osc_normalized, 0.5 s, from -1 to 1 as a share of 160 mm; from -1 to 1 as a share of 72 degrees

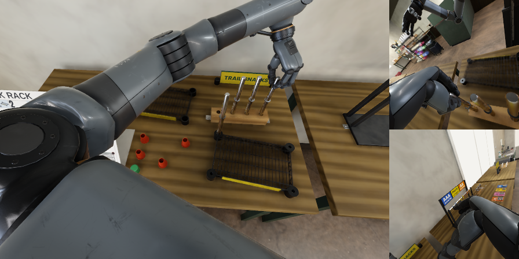R 466 -345 411, 59 61 -53, 72 -70 0, 96, tips 17 -13 122, 29 106 123, 6 107 125, -18 107 121. L 633 3 224, 1 1 -100, 47 88 1, 6, tips 17 -33 123, 24 -54 124, 6 -58 125, -13 -40 60. Base. Camera 111 32 644, 47 25 -85, 47 -88 0

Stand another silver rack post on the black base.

[0.000, 0.000, 0.000, 0.000, 0.000, 0.000, -1.00, 0.000, 0.000, 0.000, 0.000, 0.000, 0.000, 0.000, 0.000, 0.000, 0.000, 0.000, 0.000, 0.000, -0.012, 0.403, 0.000, 0.000, 0.000, 1.00, 0.002, -0.022, -0.014, -0.006, 0.010, -0.002, 0.000, 0.013, -0.006, 0.000, -0.006, -0.003, 0.000, 0.000, 0.000]
